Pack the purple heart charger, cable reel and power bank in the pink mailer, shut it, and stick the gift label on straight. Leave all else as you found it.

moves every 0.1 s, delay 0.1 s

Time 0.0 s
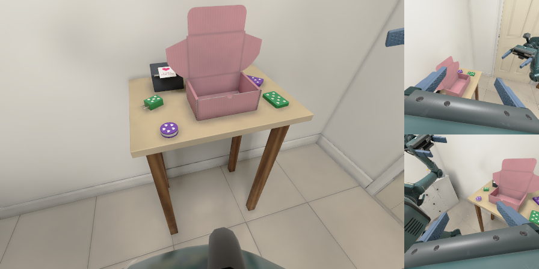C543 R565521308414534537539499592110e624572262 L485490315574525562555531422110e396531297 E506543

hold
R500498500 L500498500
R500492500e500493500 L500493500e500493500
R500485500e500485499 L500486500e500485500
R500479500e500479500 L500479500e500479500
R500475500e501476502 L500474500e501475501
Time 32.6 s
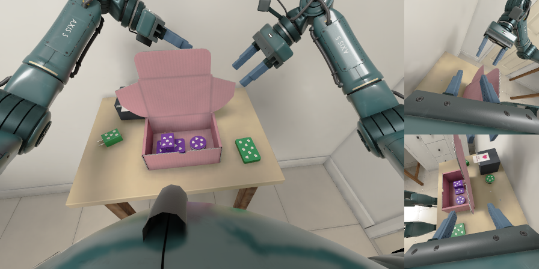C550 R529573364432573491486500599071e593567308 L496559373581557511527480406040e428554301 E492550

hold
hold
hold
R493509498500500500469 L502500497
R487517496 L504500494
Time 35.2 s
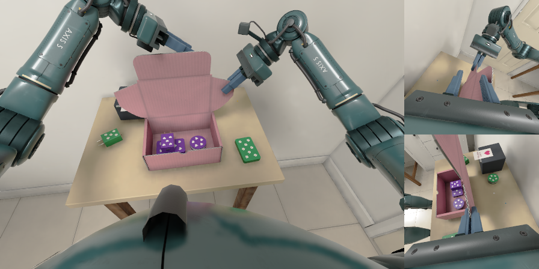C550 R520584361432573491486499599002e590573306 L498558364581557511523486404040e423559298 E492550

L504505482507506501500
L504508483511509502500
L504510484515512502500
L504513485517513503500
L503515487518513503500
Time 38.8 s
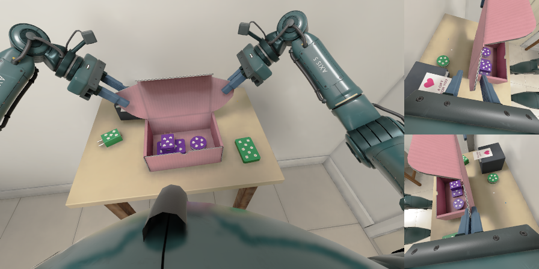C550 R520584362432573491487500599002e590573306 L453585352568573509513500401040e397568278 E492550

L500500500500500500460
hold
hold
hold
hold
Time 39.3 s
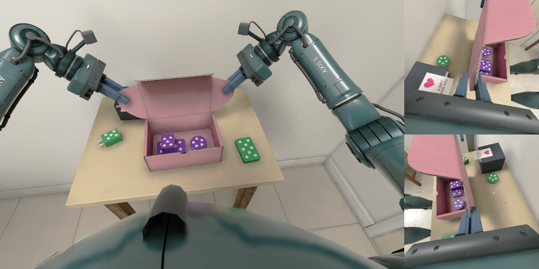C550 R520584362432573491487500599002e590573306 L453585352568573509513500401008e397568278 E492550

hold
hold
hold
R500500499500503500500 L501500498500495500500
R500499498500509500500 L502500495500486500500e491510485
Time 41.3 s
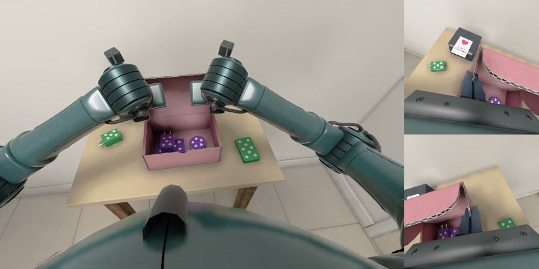C550 R511584352499573569600500502002e577579306 L466584344480572566596499530002e411575285 E492550

hold
hold
R503500500499490500540e521491499 L496502500498509501540e482489495
R506500501499479500540e543479498 L492502500498520501540e462477487
R509501502500471500540e554475491 L490501500499529500540e451474476
R510500502500467500536e554480482 L489500499499534499532e452480466
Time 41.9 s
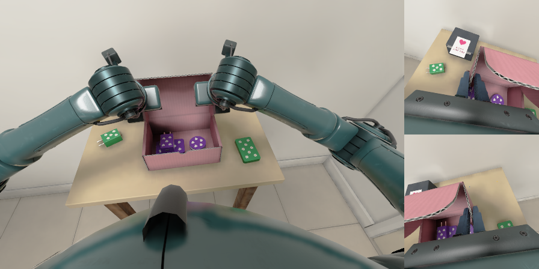C550 R512584352488573567598500518013e586575306 L464584344489573568599500516017e403570283 E492550

R513495499499466500500 L487494496499534499500e460485463
R517489497500468500500 L486488492500532500500e467487464
R519482495500473500500 L485482489501527500500
R520480495500477500500 L483480489501524500500
R516484500501476501500 L484484495501524499500
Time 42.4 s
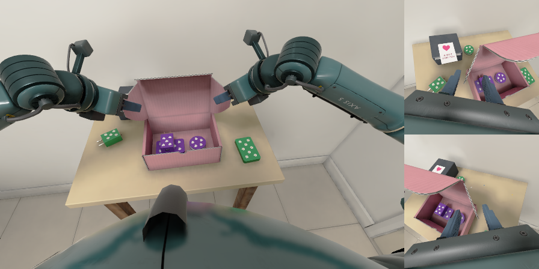C550 R520580351453573549572500569049e611564296 L457580341529573562591500458049e382560264 E492550

R512490506502474502500 L487490502502525498500
R509494511502473504500 L489494507503527497500
R506496513503473504500 L491496510504528497500
R503499515505473505500 L492498514507528496500
R499502517507474505500 L495501516508527496500
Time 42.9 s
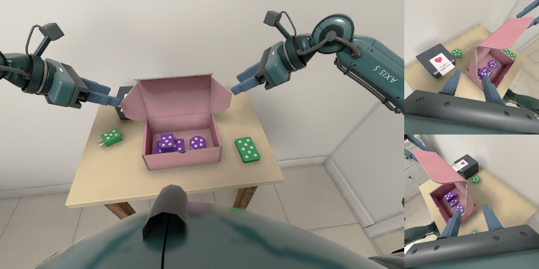C550 R527574355431569523531500595049e616560293 L449574342557569544560501420049e378557257 E492550

R495507517509474506500 L499506517510526497500
R491509516510475506500 L503509518512525498500
R489511513510480505500 L507511515512520498500
R489510508509484504500 L508509511510516498500
R494506503505491502500 L505506505506509500500
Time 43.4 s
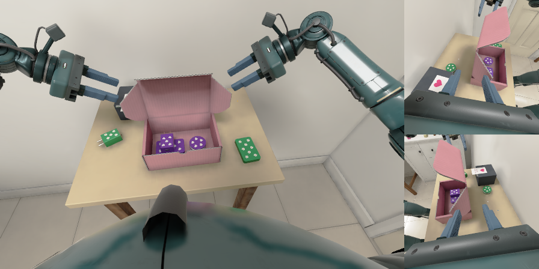C550 R523578364419558496484483597049e601566303 L450579352578558523516517403049e388564269 E492550

L502502502
R500500500 L500500500
L500500500500500500500
hold
hold
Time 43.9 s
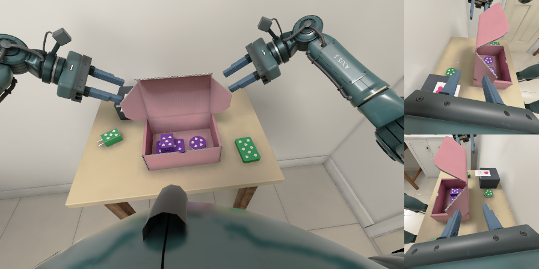C550 R522578364418557493479480596049e600566303 L451579353579557521511520403049e388565270 E492550

hold
R491500491500501500500 L510500496500501500500
R482500483 L519501493500502500500
R481500483501501500500 L522501492
R484500488502500500500 L519501494501501500500
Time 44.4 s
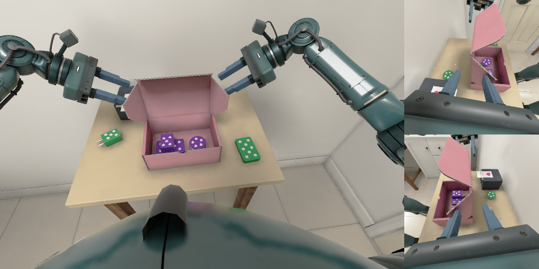C550 R516578359418557495480480596049e601568302 L457580351580557519509520402049e389565271 E492550

R485501491502499500500 L517502496502502501500
R487502492502498501500 L514502496503502501500
R491504489505496501500 L512504492505503501500
R494506485508494501500 L510507487508505502500
R497508483511492501500 L507509486510507502500
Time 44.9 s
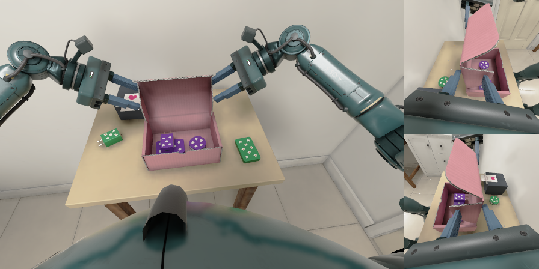C550 R511580354418557495476473593049e601569301 L464581347580557519504527404049e390567270 E492550

R499511484512491501500 L505510485512509502500
R500512485513491501500 L504511486512509503500
R500513486513491500500 L504513486512509503500
R500514487512491500500 L504515487513509503500
R500515488512491501500 L503516489512509503500
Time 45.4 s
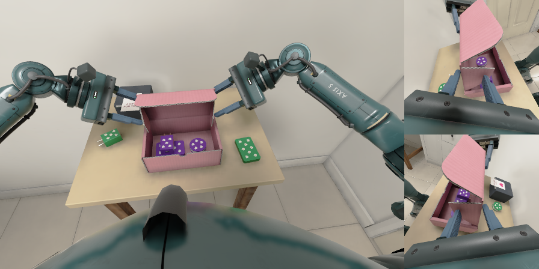C550 R511586346418558495462452579049e605573296 L466587339580557520487548413050e387570264 E492550

R500515490512492501500 L503516490511509503500
R501515491511492500500 L502515491511508503500
R502514493510493500500 L500514493509507503500
R503512496507495500500 L498512495507505502500
R502507498504497500500 L499508498504503501500
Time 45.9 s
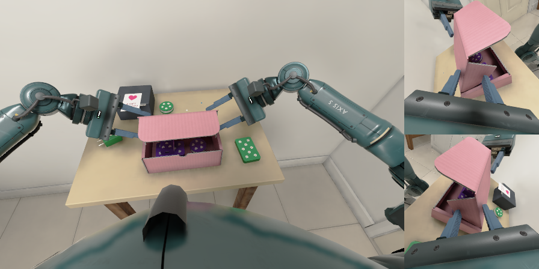C550 R512594341418557495452437561049e607576291 L467595335580557519472563428050e386574259 E492550

hold
R500500500 L500500500
hold
hold
L487497501500500500516
L476492502499499501500
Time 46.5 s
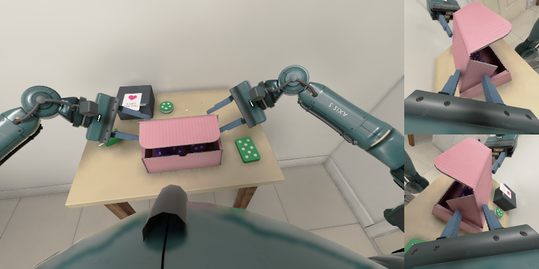C550 R512595340418557495451435559049e608577290 L464595334580557519470565430055e385574258 E492550

L481479500492495505500
L493466496484490508500
L506460494482488510500
L515460492483488510500
L527468492483487509500
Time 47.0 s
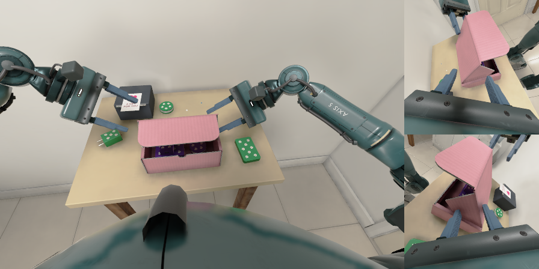C550 R512595340418557495451435559049e608577290 L462580333569570516475544414065e383565262 E492550

L537478493483486509500
L543490494484486509500
L547499494485486508500
L547505494486485507500
L545507495487485506500
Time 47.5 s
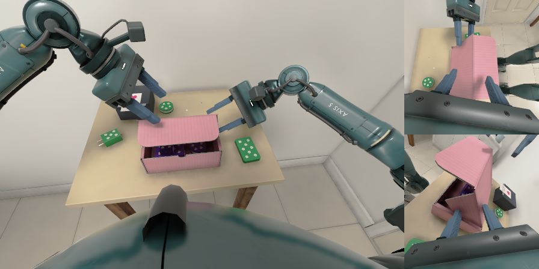C550 R512595340418557495451435559049e608577290 L486573329551585508498511401065e399555286 E492550

L540508495488486505500
L532510495490488504500
L517513497494493502500
L505515500
L500513500
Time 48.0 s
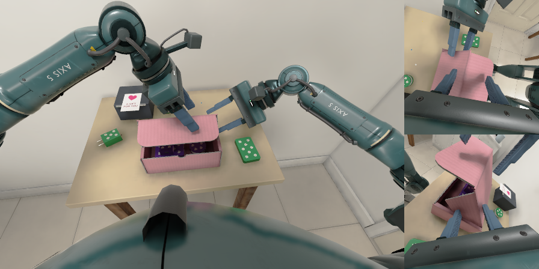C550 R512595340418557495451435559049e608577290 L500579327545589503514496401065e411555294 E492550

L500509500
L500504500
hold
hold
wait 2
R513497505499500500540
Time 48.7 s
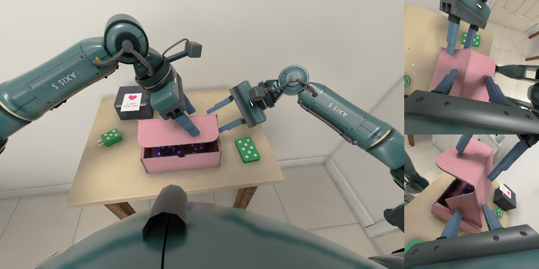C550 R512595340418557495451435559049e608577290 L500582327545589503514496401065e411557293 E492550

R523494513496501499540
R512493530489503497540
R494493543482505496540
R482495549480507495540
R477499547481508495540
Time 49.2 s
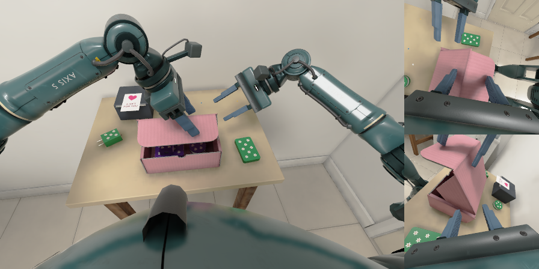C550 R516592352420559489452448570049e602574298 L500582327545589503514496401066e411557293 E492550

R469507540482510496539
R461516533482512497500
R456524523484513498500
R455528515486514498500
R456530508487515500500
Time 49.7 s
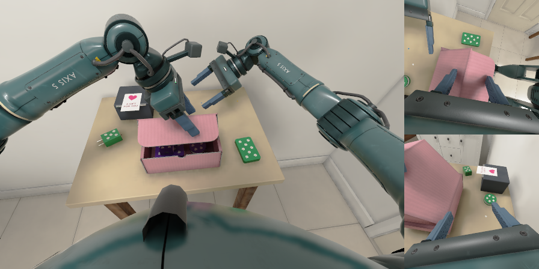C550 R498597372421558483465479591093e574568313 L500582327545589503514496401065e411557293 E492550

R460531502488514501500
R468528496490512501500
R477521492493509501500 L499501500501500500500
R489514490497505501500 L498503499507501501500
R497509491 L496505497512502501500
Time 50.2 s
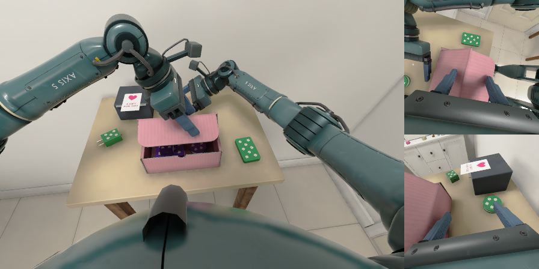C550 R479612372417555489486499599096e560573312 L500582327545589504514497401065e410557293 E492550

R501505494 L496506498512502501500
R500503496 L498507501510501502500
L499507504509500502500
L499507505507500501500
L499507506502500500500
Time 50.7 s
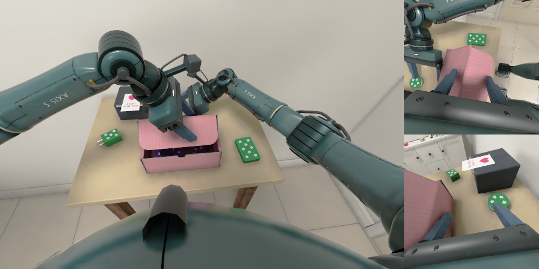C550 R478615369417554490488500599096e562577310 L498585327543588521511517402066e407558290 E492550

L499507507497500500500
L499507509494500499500
L499507509493500499500
L499506509491500499500
L499507508490500499500
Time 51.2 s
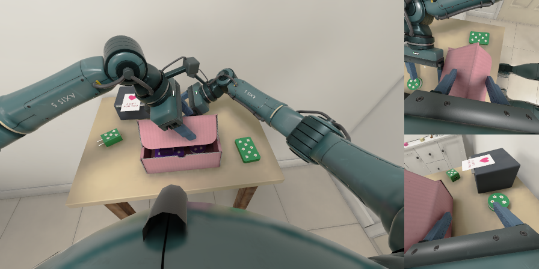C550 R478615369417554490488500599096e562577310 L498588330544588516512512401066e408559290 E492550

L499510506
L500513503500499500500
L500515499505499501500
L500515497509500502500
L500514495510500502500
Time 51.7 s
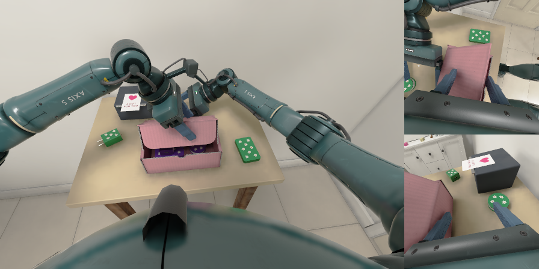C550 R478615369417554490488499599096e562577310 L498593332545589511512507401067e409561291 E492550

L500511494508500501500
L500510493506500501500
L501509493505500501500
L501506494503500501500
hold
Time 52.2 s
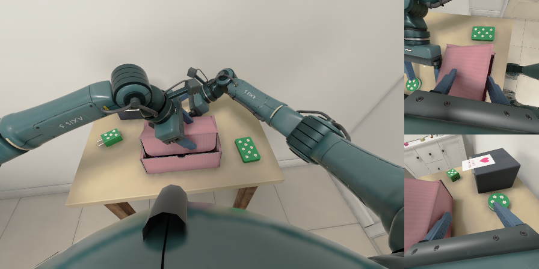C550 R478615369417554490488500599096e562577310 L498598330543586527512524404067e406564287 E492550

hold
hold
L500502499
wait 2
L500499494491501499515
L500497490484501498500
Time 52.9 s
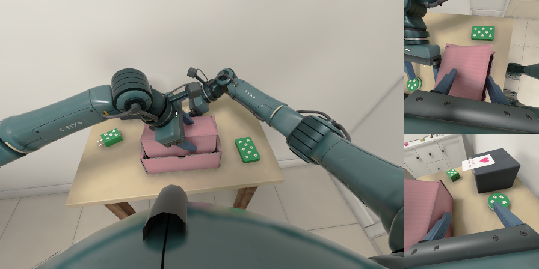C550 R478615369417554490488500599096e562577310 L498598329543587523512520403071e406564287 E492550

L500500492488501496500
L500506495496501495500
L501511496499501493500
L501513496500501492500
R500501500 L501513497501501492500
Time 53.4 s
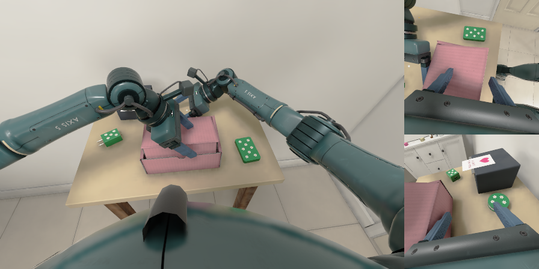C550 R478615369417554490488500599096e562577310 L498600326553584513511509401082e403568284 E492550

L500513498501500492500
L500512499500500494500
R500500500 L500511499500500496500
L500507500
hold
